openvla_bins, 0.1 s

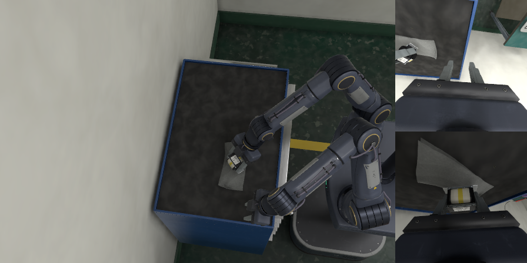R 143 119 1692, -37 59 72, 51 77 -37, 57. L 177 279 1534, -35 30 89, -13 92 -36, 39. Camera 1667, -8 -38 -92

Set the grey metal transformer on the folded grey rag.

129 130 134 128 128 128 109 128 128 128 128 128 128 90
